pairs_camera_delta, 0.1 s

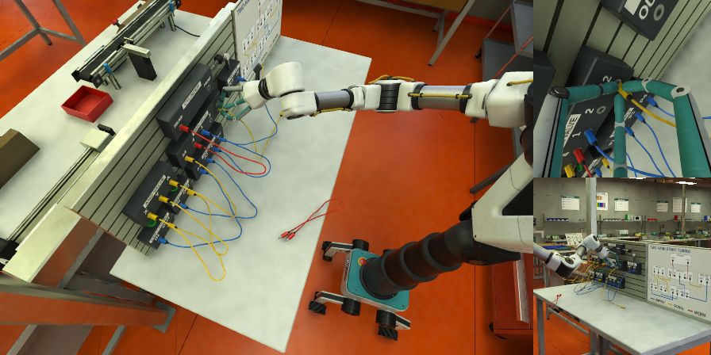R -146 -234 905, -70 9 71, 61 58 53, 8, tips 0 -12 200, 9 1 197, -10 1 196. Base. Camera 899, 2 -49 -87

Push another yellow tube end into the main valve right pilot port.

position x=+1 y=+1 z=+5 rotation rx=+5.1 ry=-12.1 rz=+6.9 grip=+3 thumb thumb_x=+0 thumb_y=-2 thumb_z=+0 index index_x=+1 index_y=+1 index_z=+0 middle middle_x=-2 middle_y=+1 middle_z=+0 | base forward=+0 left=+0 turn_left=+0.0
